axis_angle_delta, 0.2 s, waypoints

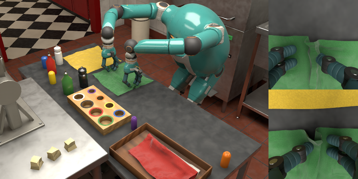R 598 -84 17, -1 0 -100, -100 -6 1, 20, tips 0 -8 145, 12 29 146, -12 29 147. L 585 125 17, 0 -1 -100, 100 5 0, 27, tips 0 10 145, 12 -34 146, -12 -34 146. Base. Camera 1320 1210 902, -47 -67 -57, -82 57 0

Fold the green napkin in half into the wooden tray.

right position: 0.1 0.0 -0.4; rotation: -0.22 -0.97 -0.07 0.2; gripper: 0.0; thumb: 0.0 2.3 -1.5; index: 0.0 -2.4 -0.7; middle: 0.0 -2.3 -0.7
left position: 0.0 0.1 -0.4; rotation: 0.88 0.35 0.32 0.1; gripper: 2.5; thumb: 0.0 -0.4 0.0; index: 0.0 -0.1 0.0; middle: 0.0 0.0 0.0
base: 0.0 0.0 0.0
